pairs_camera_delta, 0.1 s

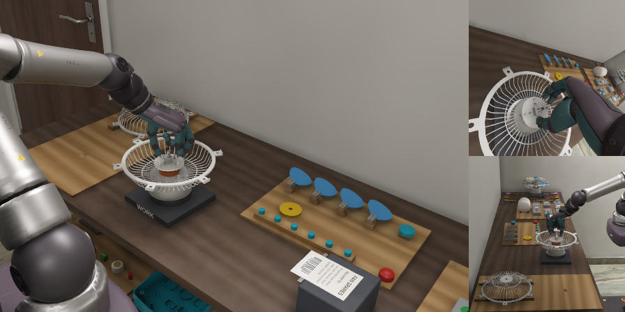R -150 -14 1177, -2 85 53, 99 -7 15, 37, tips 15 20 125, 24 75 127, 6 69 124, -10 40 66, -21 39 60. Base. Camera 751, 3 -86 -52

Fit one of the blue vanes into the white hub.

position x=+0 y=+0 z=+0 grip=+24 thumb thumb_x=+0 thumb_y=-27 thumb_z=-1 index index_x=-5 index_y=+27 index_z=-1 middle middle_x=-1 middle_y=-25 middle_z=-36 ring ring_x=+0 ring_y=+0 ring_z=+0 little little_x=+0 little_y=+0 little_z=+0 | base forward=+0 left=+0 turn_left=+0.0
